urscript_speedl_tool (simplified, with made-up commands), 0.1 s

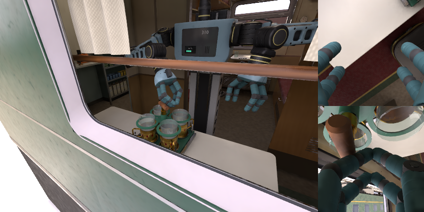R 44 242 518, 27 81 -52, 89 -1 46, 0, tips 19 -3 131, 19 8 132, -19 6 131, -19 -6 131. L 287 238 486, -26 96 -8, -31 0 95, 74, tips 19 45 131, 19 -45 131, -19 -45 131, -19 45 131. Base. Camera 1154, -2 44 90, 100 5 0

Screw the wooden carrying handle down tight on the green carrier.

right: speedl(in_tool([-0.039, -0.020, -0.039, 0.00, 0.00, 0.00]), a=5)
right: rq_move(255)
right: set_thumb([0.000, 0.000, 0.000])
right: set_index([0.000, 0.000, 0.000])
right: set_middle([0.000, 0.000, 0.000])
right: set_ring([0.000, 0.000, 0.000])
left: speedl(in_tool([0.000, -0.005, 0.003, 0.00, 0.00, 0.00]), a=5)
left: rq_move(87)
left: set_thumb([0.000, 0.000, 0.000])
left: set_index([0.000, 0.000, 0.000])
left: set_middle([0.000, 0.000, 0.000])
left: set_ring([0.000, 0.000, 0.000])
set_base([0.000, 0.000, 0.00])
